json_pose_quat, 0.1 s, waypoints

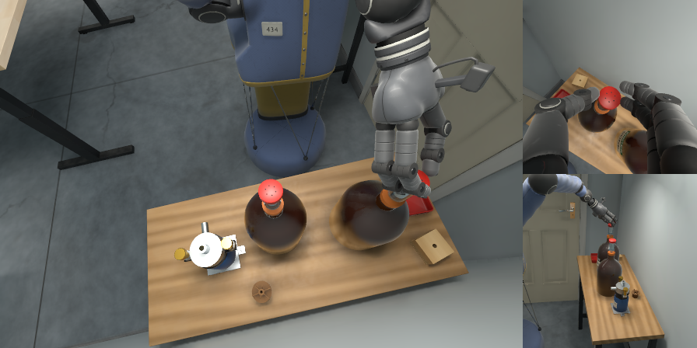R 740 149 383, 63 29 -72, 58 -79 19, 34, tips 0 -29 176, 15 26 178, -15 29 179. Base. Camera 873 -78 753, -39 -6 -92, 5 99 -9
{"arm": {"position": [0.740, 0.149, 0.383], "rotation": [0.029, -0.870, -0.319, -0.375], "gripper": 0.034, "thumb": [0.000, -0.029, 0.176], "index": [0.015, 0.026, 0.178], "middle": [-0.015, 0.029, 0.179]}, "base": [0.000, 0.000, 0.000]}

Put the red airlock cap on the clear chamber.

{"arm": {"rotation": [0.029, -0.869, -0.322, -0.375], "gripper": 0.035, "thumb": [0.000, -0.030, 0.176], "middle": [-0.015, 0.031, 0.178]}, "base": [0.000, 0.000, -0.001]}
